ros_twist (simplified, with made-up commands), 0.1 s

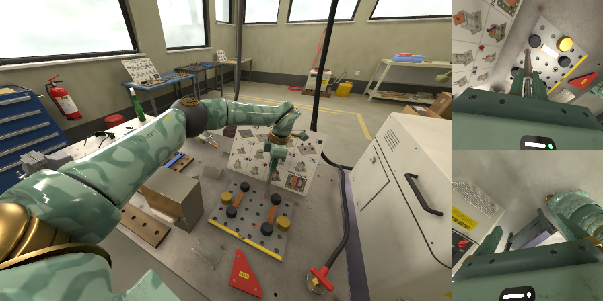R 267 -480 251, -1 0 -100, -91 42 1, 110. L 612 134 204, 0 0 -100, -91 -41 0, 17. Base. Head 33 37. Camera 151 47 607, 67 44 -60, 55 -84 0

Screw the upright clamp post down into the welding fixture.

right_twist: {linear: {x: 0.000, y: 0.000, z: 0.000}, angular: {x: 0.00, y: 0.00, z: 0.00}}
right_gripper: {position: 0.110}
left_twist: {linear: {x: 0.000, y: 0.000, z: 0.000}, angular: {x: 0.00, y: 0.02, z: -1.97}}
left_gripper: {position: 0.009}
cmd_vel: {linear: {x: 0.000, y: 0.000}, angular: {z: 0.00}}
head: {pan: 0.00, tilt: 0.00}
